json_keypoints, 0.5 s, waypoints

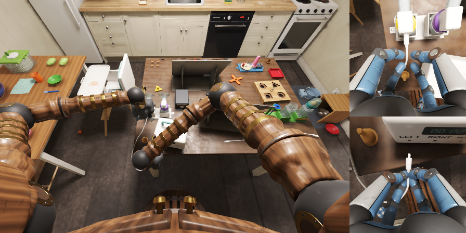R 392 119 46, 35 -7 -94, -79 -57 -25, 0, tips 0 -8 180, 13 2 177, 2 11 180, -10 2 181. L 633 179 142, 29 0 -96, 64 -75 20, 26, tips 0 23 179, 23 0 178, 0 -23 179, -23 0 178. Base. Head 0 57. Camera 107 3 939, 54 0 -84, 0 -100 0
{"right": {"points": [350.4, 127.9, 158.2, 399.8, 124.7, 48.5, 384.1, 113.4, 43.5], "thumb": [0.0, -8.2, 179.7], "index": [12.7, 2.3, 176.5], "middle": [1.7, 10.8, 180.3], "ring": [-9.6, 2.0, 180.8]}, "left": {"points": [598.4, 179.3, 256.9, 647.9, 161.9, 146.6, 618.8, 196.1, 137.6], "thumb": [0.0, 22.7, 178.5], "index": [23.3, -0.1, 178.5], "middle": [-0.3, -22.6, 178.8], "ring": [-23.1, -0.1, 178.5]}, "base": [0.0, 0.0, 0.000], "head": [0.001, 0.999]}

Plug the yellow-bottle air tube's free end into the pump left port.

{"right": {"points": [350.0, 128.1, 158.1, 399.4, 124.9, 48.4, 383.7, 113.6, 43.4], "thumb": [0.0, 5.1, 172.1], "index": [1.2, 0.0, 170.0], "middle": [-0.2, -9.8, 167.8], "ring": [12.0, -0.3, 167.5]}, "left": {"points": [606.6, 143.7, 278.3, 638.4, 102.5, 167.8, 608.4, 135.5, 156.4], "index": [23.2, -0.2, 178.5], "middle": [-0.3, -22.5, 178.8], "ring": [-22.7, 0.1, 178.2]}, "base": [-0.1, 0.0, 0.000], "head": [-0.002, 0.999]}
